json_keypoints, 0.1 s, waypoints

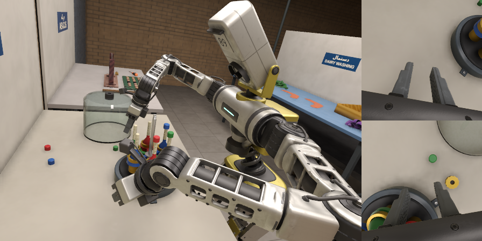R 429 -221 144, 27 -11 -96, -37 -93 0, 42. L 474 202 171, 32 -56 -77, -87 -50 0, 30. Base. Camera 525 645 571, -32 -86 -39, -95 28 16
{"right": {"points": [396.2, -207.8, 259.1, 440.0, -192.0, 144.3, 417.4, -249.4, 144.3]}, "left": {"points": [436.1, 268.7, 263.2, 452.8, 189.4, 171.3, 496.0, 214.1, 171.4]}, "base": [0.0, 0.0, 0.000]}

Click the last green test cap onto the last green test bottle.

{"right": {"points": [399.8, -222.0, 234.8, 448.6, -205.9, 122.0, 428.5, -264.2, 121.9]}, "left": {"points": [436.2, 268.8, 263.1, 452.8, 189.3, 171.3, 496.1, 214.0, 171.3]}}
